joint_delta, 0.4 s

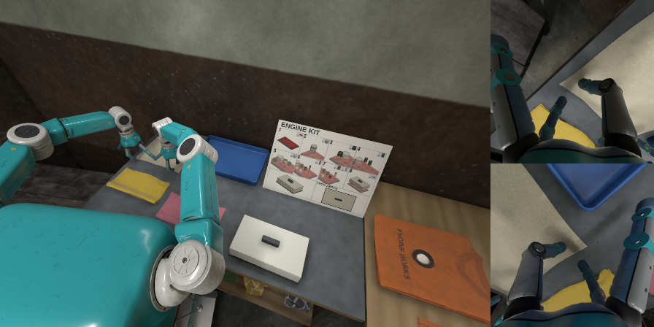R joints 103 11 -105 47 -61 72 60, 559 -3 29, 0 0 -100, -98 18 0, 29, tips 0 -21 123, 96 0 108, 0 21 123, -97 0 108. L joints 91 36 -90 55 -78 77 25, 609 201 27, 1 0 -100, 98 -19 1, 29, tips 0 21 123, 96 0 108, 0 -21 123, -92 0 112. Torso joints 357. Base. Camera -98 -379 782, 69 6 -72, 11 -99 3

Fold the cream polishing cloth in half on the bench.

R498500499501499498500501t500500500i500500500m500500501r499500500 L498498500497499499498501t500500500i501500500m500500500r496500496 B500500500
